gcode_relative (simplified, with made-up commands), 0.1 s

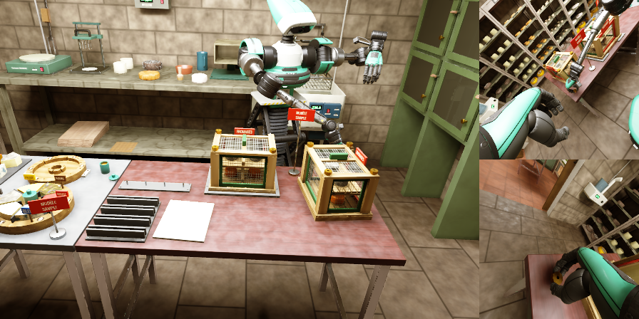R 552 111 25, 0 0 -100, 83 55 0, 19, tips 15 30 124, 23 65 125, 6 65 125, -10 40 61, -21 40 55. L 324 307 384, -1 0 -100, -79 61 0, 32, tips 15 -24 124, 21 -70 125, 4 -70 125, -13 -71 122, -28 -73 109. Base. Camera 1677 -761 766, -84 27 -47, 28 96 3

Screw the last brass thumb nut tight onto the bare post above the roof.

T1 G91 G1 X-8.1 Y-6.6 Z12.9 A0.0 B0.0 C-1.0 S4.5
T1 M100 (ring) 0.1 0.5 -1.8
